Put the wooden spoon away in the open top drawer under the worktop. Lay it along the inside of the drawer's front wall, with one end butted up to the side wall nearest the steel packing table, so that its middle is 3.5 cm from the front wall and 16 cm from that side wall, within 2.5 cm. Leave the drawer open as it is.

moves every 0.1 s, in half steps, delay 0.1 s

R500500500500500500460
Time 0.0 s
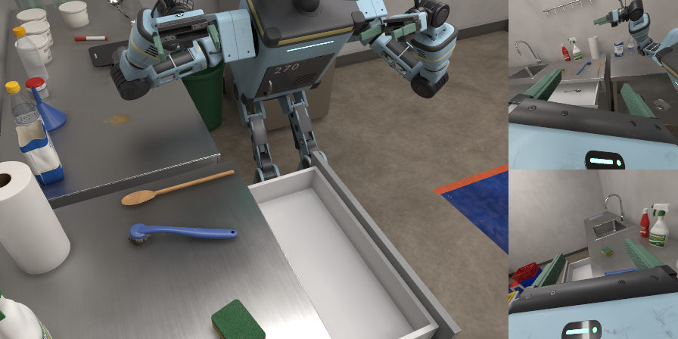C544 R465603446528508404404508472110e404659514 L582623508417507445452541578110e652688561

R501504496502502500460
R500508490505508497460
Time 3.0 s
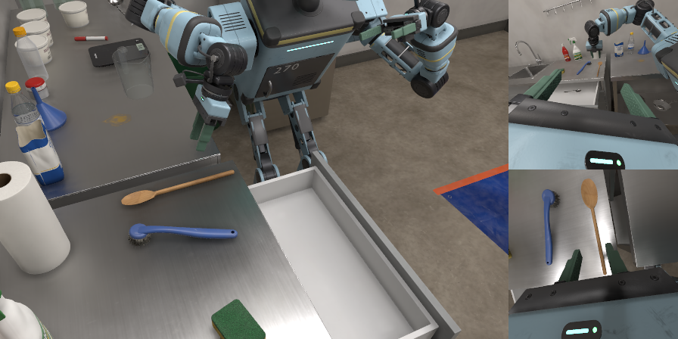C544 R463657435463590476461508592044e431602505 L582623508417507445452541578110e652688561

hold
hold
R491514496501500498500
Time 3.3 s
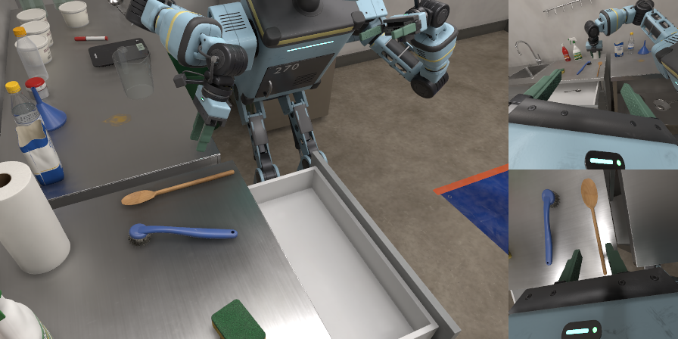C544 R463658435463590476461508592044e431602504 L582623508417507445452541578110e652688561

R482530492503500495500
R472550486502500493500
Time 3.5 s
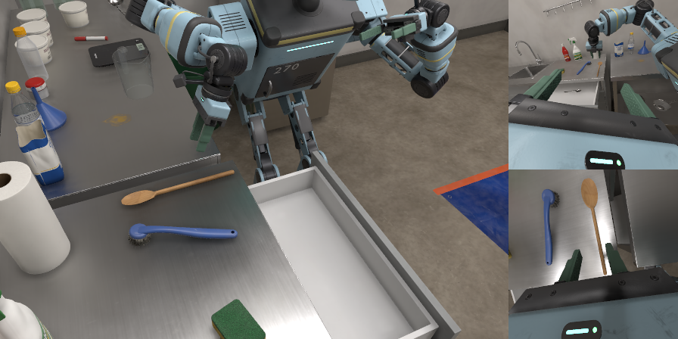C544 R463659435464590476461508592044e430602504 L582623508417507445452541578110e652688561

R467564483502500491500
R466570486504498491500
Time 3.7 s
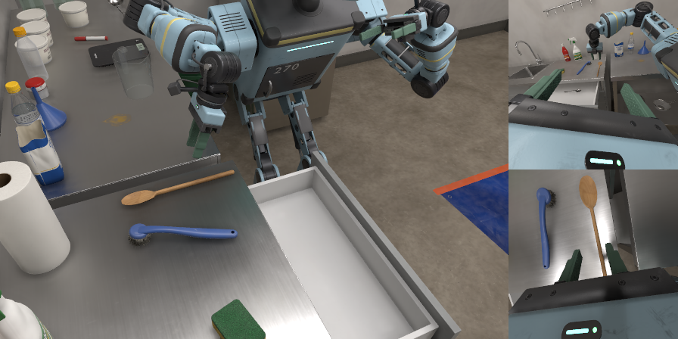C544 R460664433466591477462508592044e428605504 L582623508417507445452541578110e652688561

R470568487504498491500
R477562489504500491500
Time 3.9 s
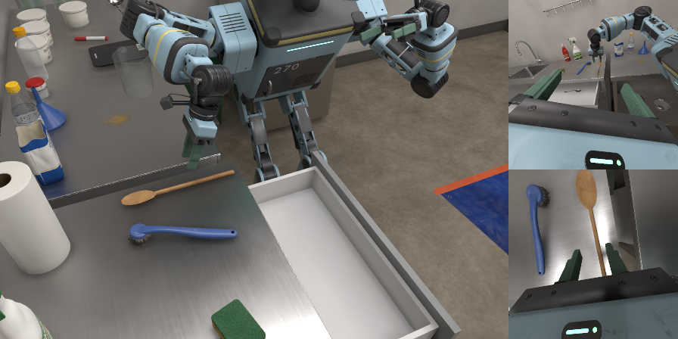C544 R456671432469593479461508592044e425610503 L582623508417507445452541578110e652688561

R481556490502500493500
R486548493
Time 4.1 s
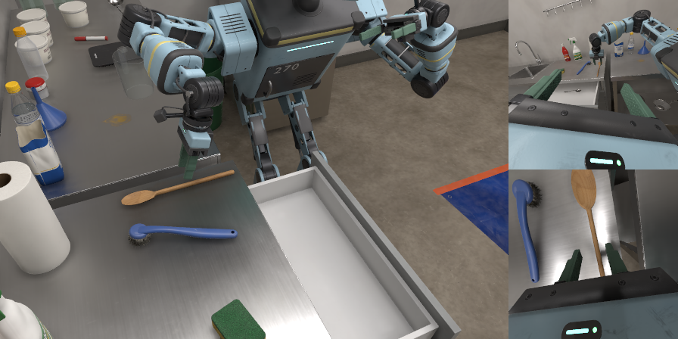C544 R453678431473594480462508592044e423614503 L582623508417507445452541578110e652688561

R491540496500500498500
R495530497
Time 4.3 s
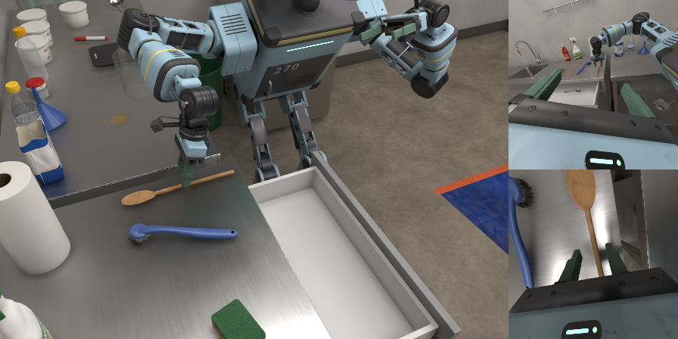C544 R452684430474594480462508592044e422616502 L582623508417507445452541578110e652688561

R495522497
R498510499
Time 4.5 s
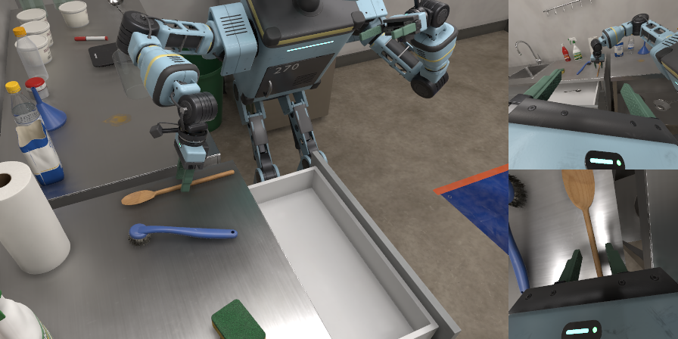C544 R451687430474595480462509592044e421618502 L582623508417507445452541578110e652688561

hold
hold
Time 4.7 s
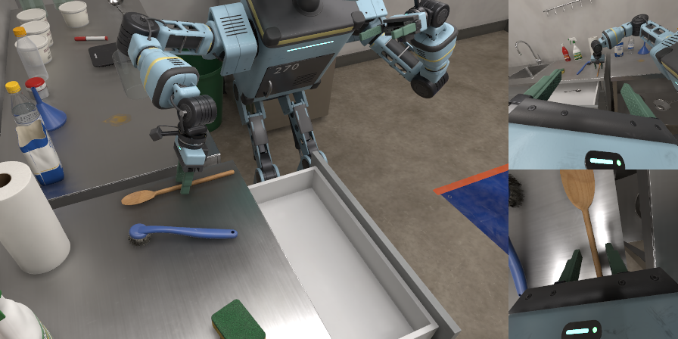C544 R451688429474595480462509592044e421618501 L582623508417507445452541578110e652688561

R500502500500500500460
R500502500500500500460
R500500500500500500461
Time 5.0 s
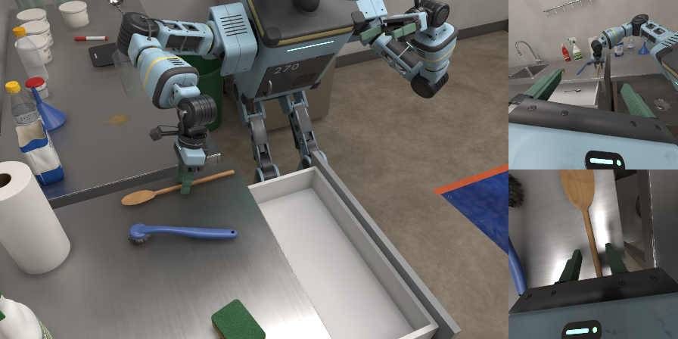C544 R451688429474595480462509592039e421618501 L582623508417507445452541578110e652688561

hold
hold
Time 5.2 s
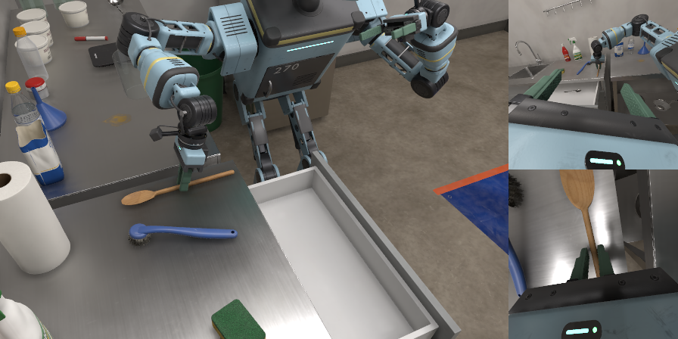C544 R451689429474595480462509592011e421618501 L582623508417507445452541578110e652688561

hold
hold
hold
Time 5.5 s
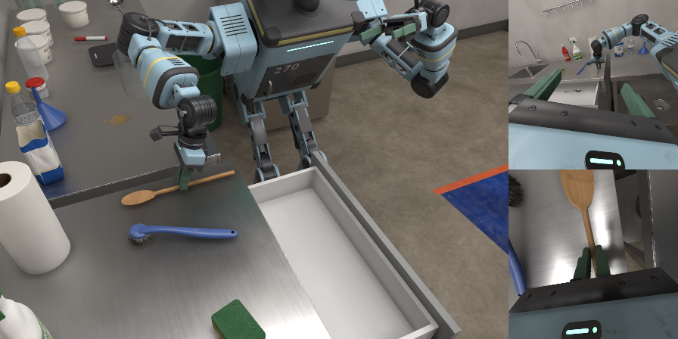C544 R451688430474595480462509592010e421618501 L582623508417507445452541578110e652688561

R504484499
R512466499500498500500
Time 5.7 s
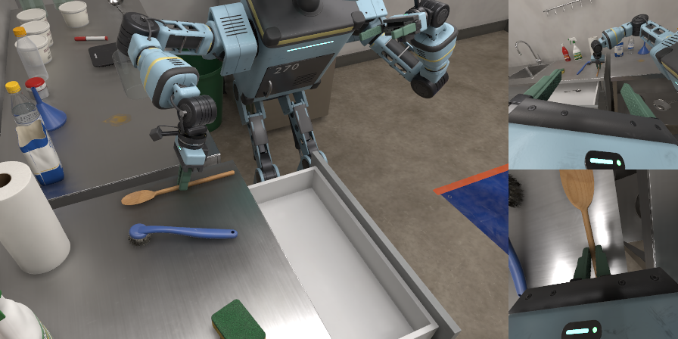C544 R451688430474595480462509592010e421618501 L582623508417507445452541578110e652688561

R530452497500490500500
R544448496500482500500
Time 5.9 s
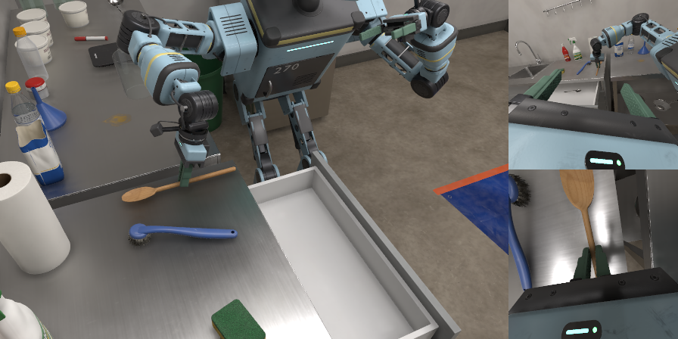C544 R453684429475595480461509591010e422617502 L582623508417507445452541578110e652688561

R558454492500474500500
R568464490500468500500
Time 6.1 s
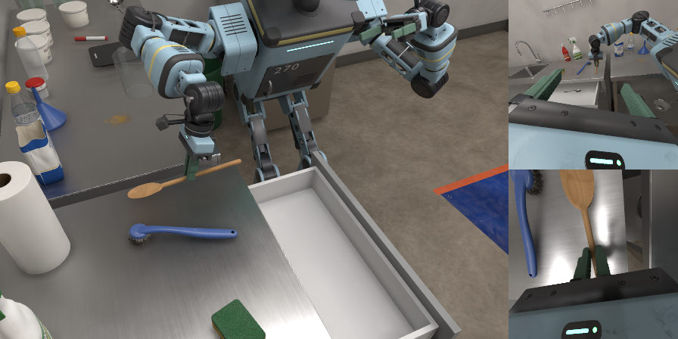C544 R458678429477595478453509588010e424614501 L582623508417507445452541578110e652688561

R573474488500464500500
R576482490500464498500
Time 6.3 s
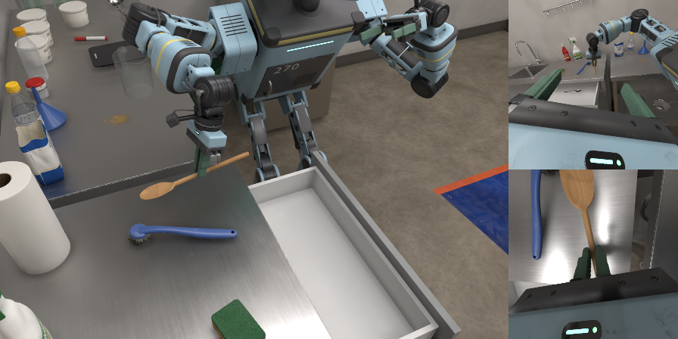C544 R466675427479595475442509581010e427611500 L582623508417507445452541578110e652688561

R578490489500464498500
R578494489500464500500
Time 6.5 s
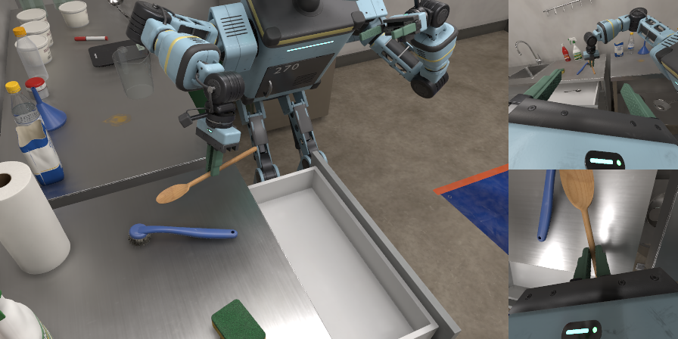C544 R474673426484595473432509573010e431609498 L582623508417507445452541578110e652688561

R578498489500464500500
R578502491500464498500
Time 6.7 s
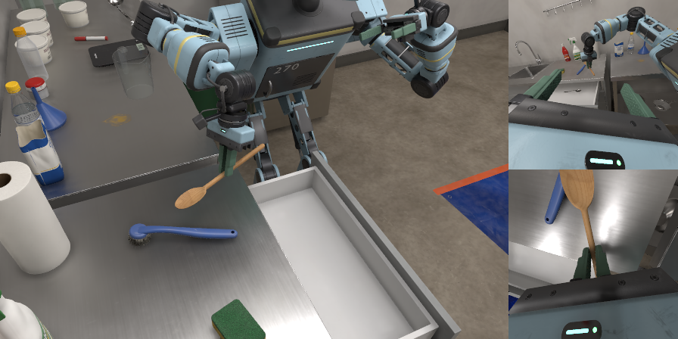C544 R482673425487595471423509563010e435608496 L582623508417507445452541578110e652688561

R578508491500464498500
R578512489500464498500
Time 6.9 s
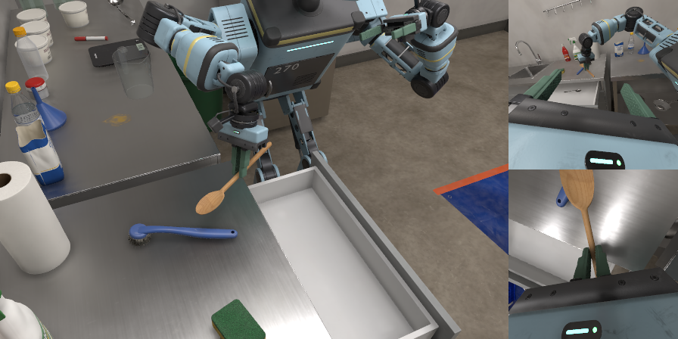C544 R491673424492595469415510552010e439608494 L582623508417507445452541578110e652688561

R578514489500464498500
R578516491500464498500
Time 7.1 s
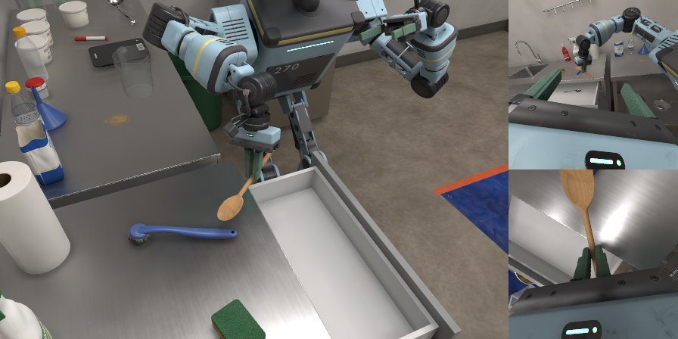C544 R499674423497595469409510540010e443608491 L582623508417507445452541578110e652688561

R576520492498464499500e535520473
R576524492498464499500e532532470
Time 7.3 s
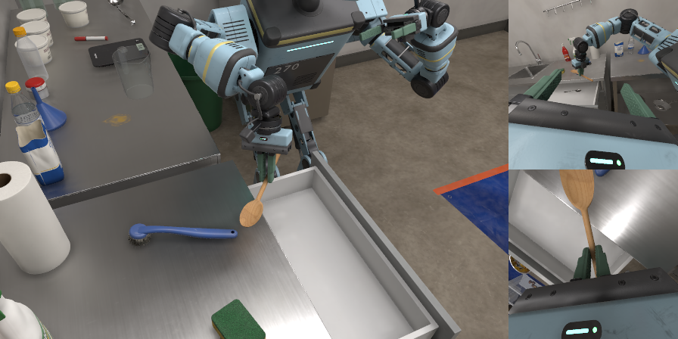C544 R508676422501595468404511527010e448609489 L582623508417507445452541578110e652688561

R574528492500464498500e534532471
R574530492500464498500e534536471
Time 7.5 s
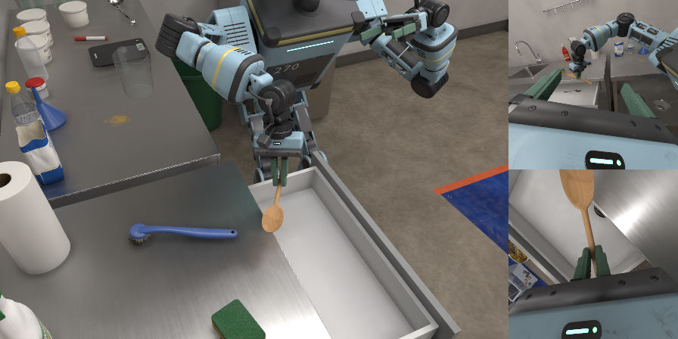C544 R516679421506595468402511514010e451612485 L582623508417507445452541578110e652688561

R572532493500464498500e534542471
R568538494500464498500e539542472
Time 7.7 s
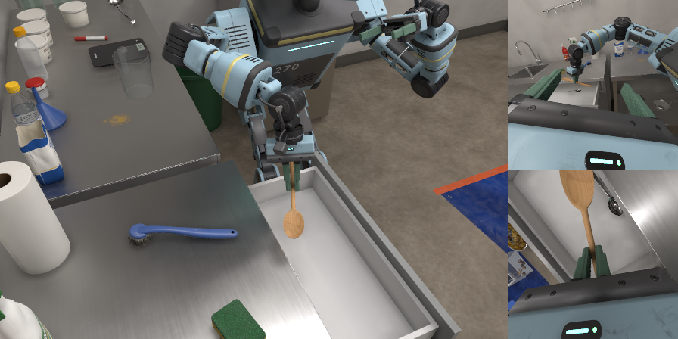C544 R524682420511595469401511500010e455616482 L582623508417507445452541578110e652688561

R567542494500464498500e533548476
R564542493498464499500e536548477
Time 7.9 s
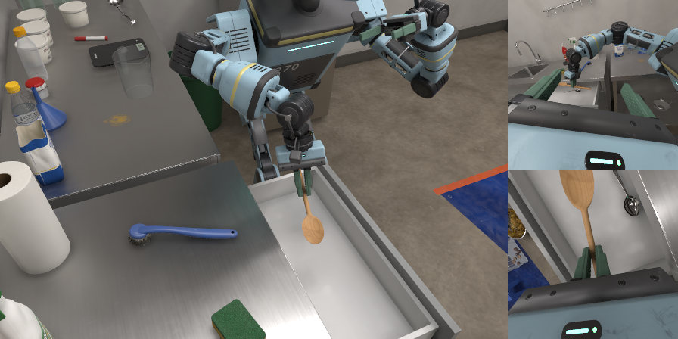C544 R531687419515595471402512487010e459620479 L582623508417507445452541578110e652688561

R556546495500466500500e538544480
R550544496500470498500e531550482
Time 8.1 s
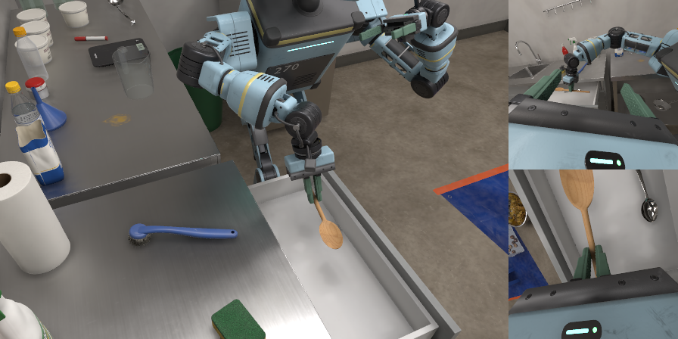C544 R538692419519594473404512474010e463626477 L582623508417507445452541578110e652688561

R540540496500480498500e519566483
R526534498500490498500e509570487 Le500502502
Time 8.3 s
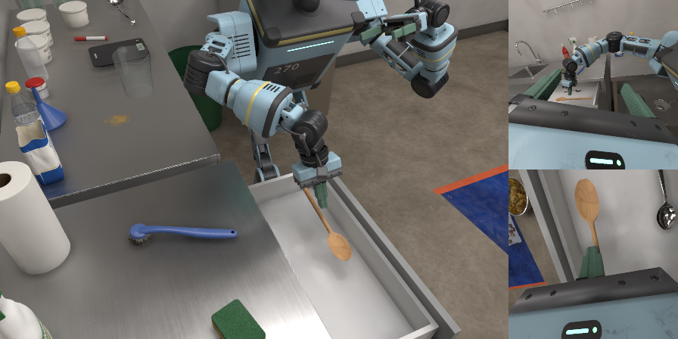C544 R543696418522594475408512464000e467631475 L582623508417507445452541578110e652688561

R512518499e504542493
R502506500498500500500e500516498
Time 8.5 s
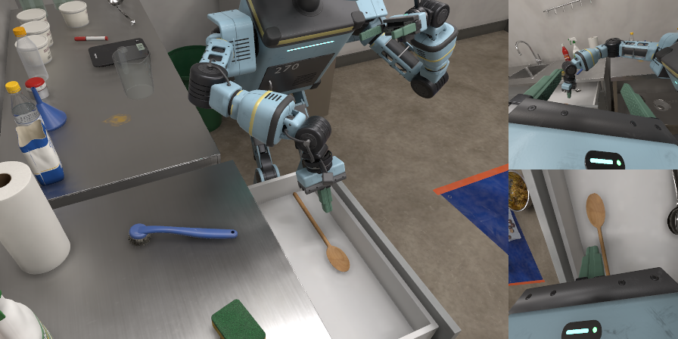C544 R545700418523594476409513462000e468638473 L582623508417507445452541578110e652688561

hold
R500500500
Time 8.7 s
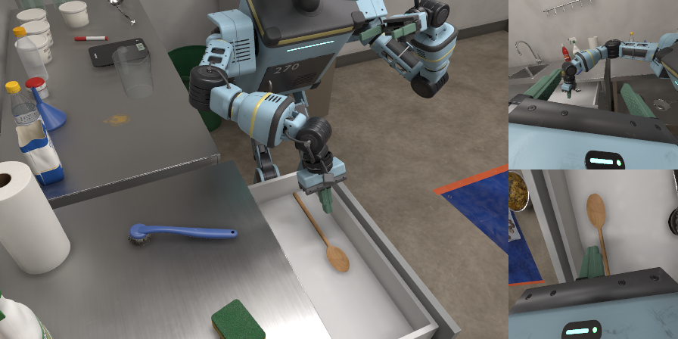C544 R545700418523594475408512462000e468640473 L582623508417507445452541578110e652688561

hold
R500502500500500500540
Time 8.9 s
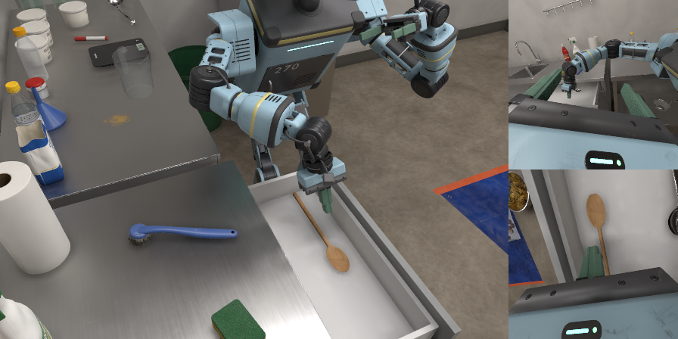C544 R545700418523594475408512462000e468640473 L582623508417507445452541578110e652688561

R494510508500500500540
R487522515500500500538
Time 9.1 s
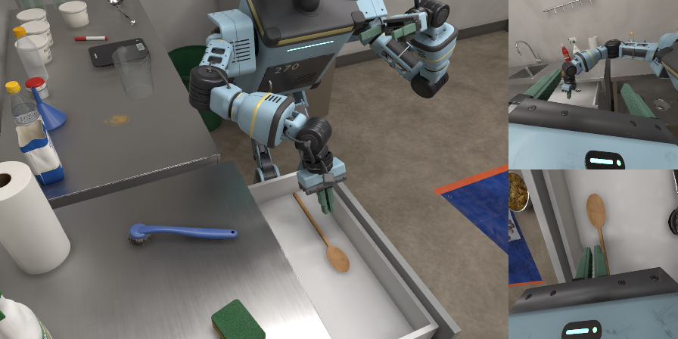C544 R545700418523594475408512462013e468640473 L582623508417507445452541578110e652688561

R484542520498500500500
R484560520
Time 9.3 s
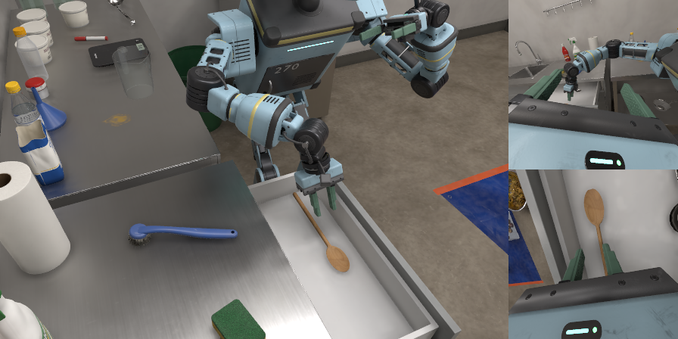C544 R544703420523594475408512462042e466641473 L582623508417507445452541578110e652688561

R487566515499502502500
R492562510
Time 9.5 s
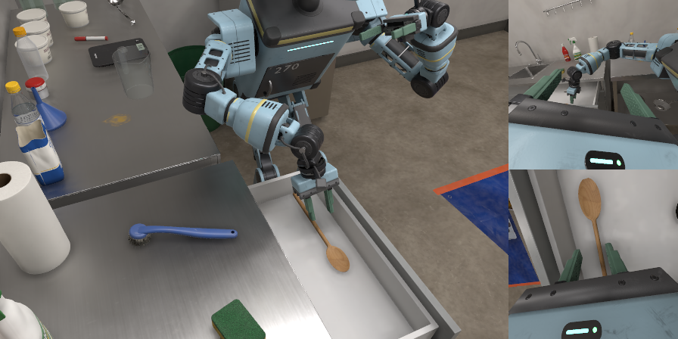C544 R542710422522594474408511462044e464643473 L582623508417507445452541578110e652688561

R496554507
R497544503e496524501
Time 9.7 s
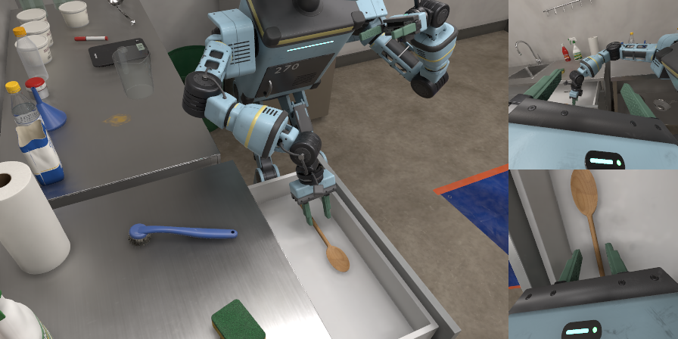C544 R541717423521594474408510462044e464645473 L582623508417507445452541578110e652688561

R499534502e500522500
R500524500
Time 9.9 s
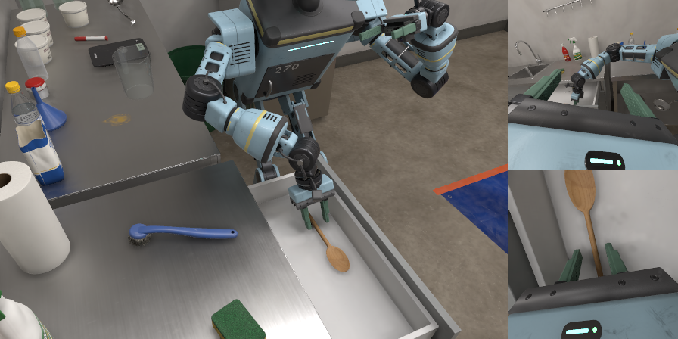C544 R541721424521594474408510462044e464648473 L582623508417507445452541578110e652688561

R500514500
hold
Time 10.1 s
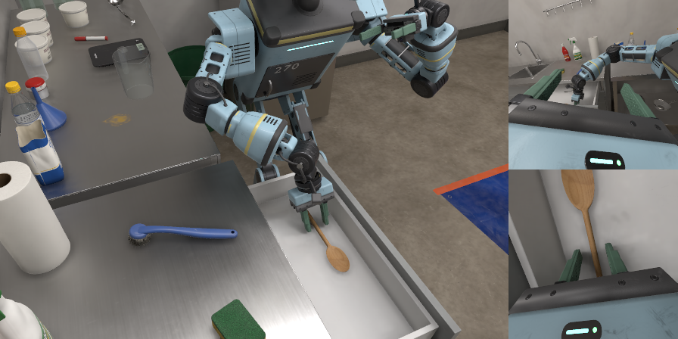C544 R541723424521594474408510462044e464650473 L582623508417507445452541578110e652688561

hold
R500500500500500500460
